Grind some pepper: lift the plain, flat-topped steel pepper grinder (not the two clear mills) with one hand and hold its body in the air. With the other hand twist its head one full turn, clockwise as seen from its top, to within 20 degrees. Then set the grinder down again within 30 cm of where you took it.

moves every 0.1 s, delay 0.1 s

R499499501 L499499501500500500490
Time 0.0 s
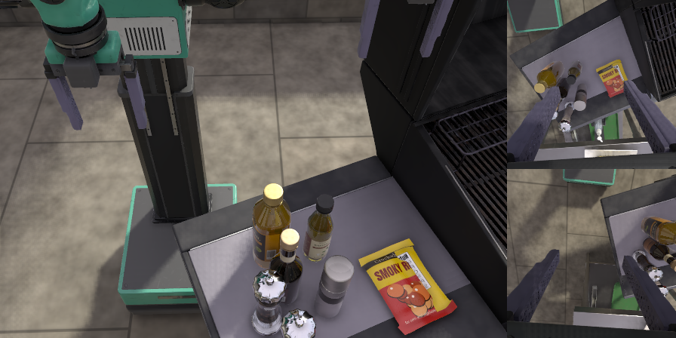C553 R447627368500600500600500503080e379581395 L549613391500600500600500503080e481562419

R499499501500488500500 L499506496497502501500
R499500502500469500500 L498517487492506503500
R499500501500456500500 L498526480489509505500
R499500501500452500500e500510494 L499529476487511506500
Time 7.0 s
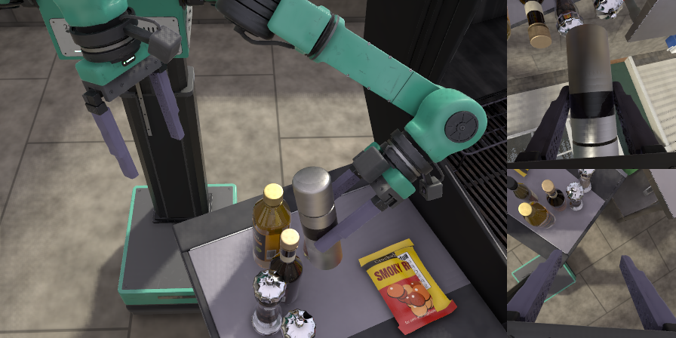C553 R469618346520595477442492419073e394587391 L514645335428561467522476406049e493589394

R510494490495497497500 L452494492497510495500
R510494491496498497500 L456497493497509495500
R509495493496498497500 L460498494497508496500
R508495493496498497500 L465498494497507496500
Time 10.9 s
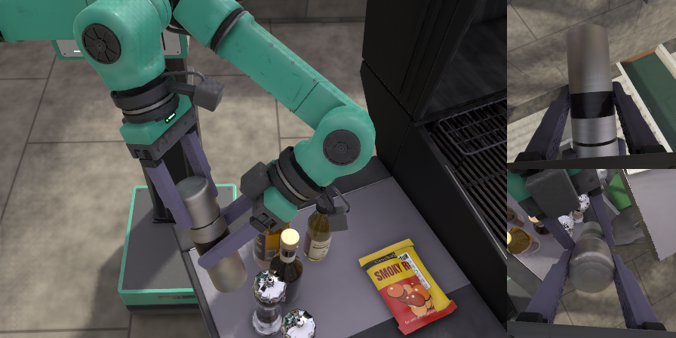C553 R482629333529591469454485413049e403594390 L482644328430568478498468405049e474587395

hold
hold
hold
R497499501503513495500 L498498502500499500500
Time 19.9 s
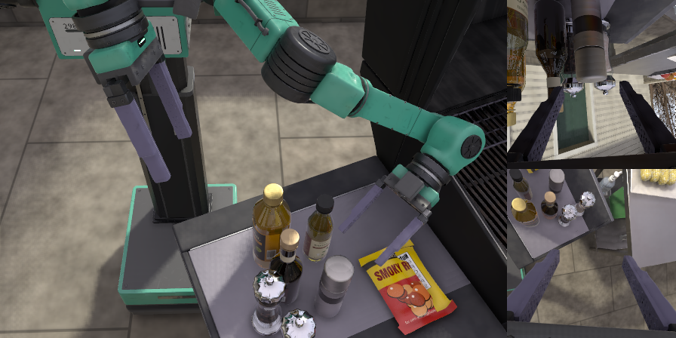C553 R475610340529590468484472405080e398576400 L543676348434549444564499423077e515615394

L500481503
L499493502
hold
hold
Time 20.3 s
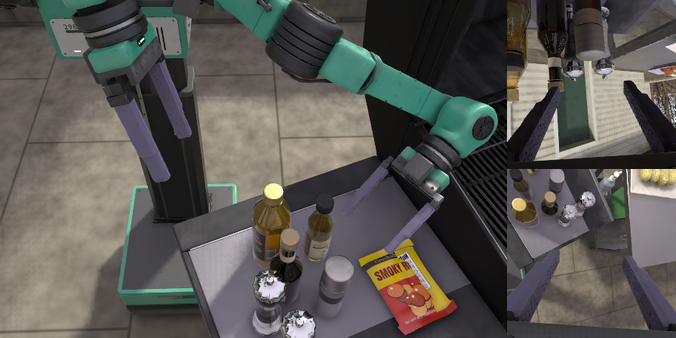C553 R476610340529590468484472405080e398577400 L544669348433549444564499423080e516610395

hold
hold
hold
hold
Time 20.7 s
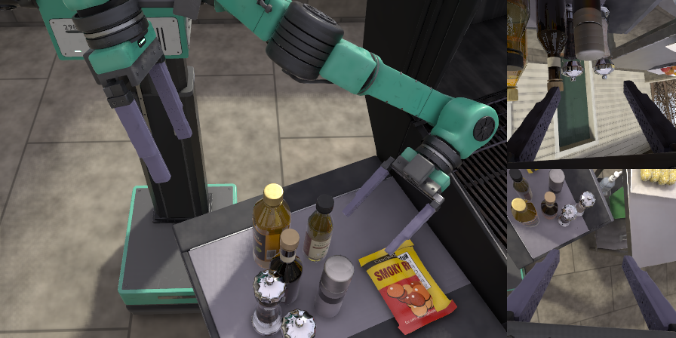C553 R476610340529590468484472405080e398576400 L544669348433549444564500423080e516610395

hold
hold
hold
hold
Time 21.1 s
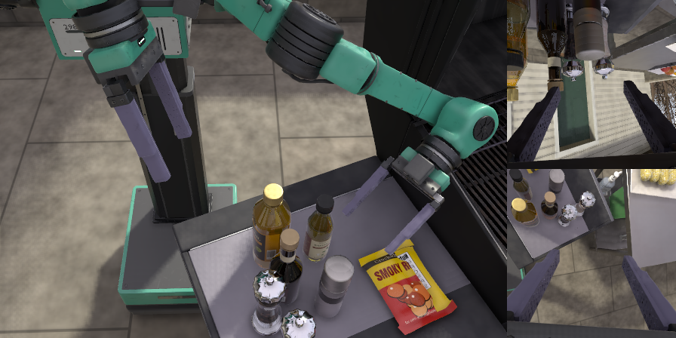C553 R476610340529590468484472405080e398576400 L544669348433549444564500423080e516610395

hold
hold
hold
hold
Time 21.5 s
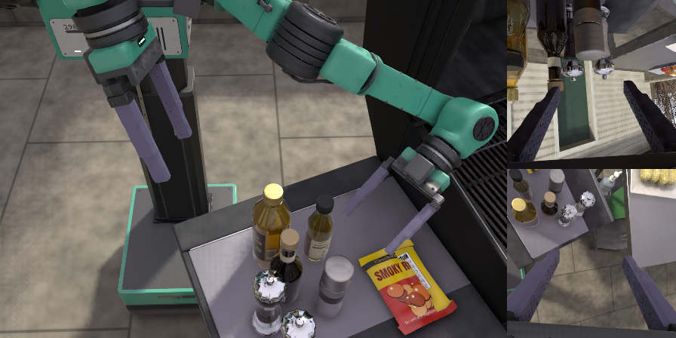C553 R476610340529590468484472405080e398576400 L544669348433549444564500423080e516610395

done
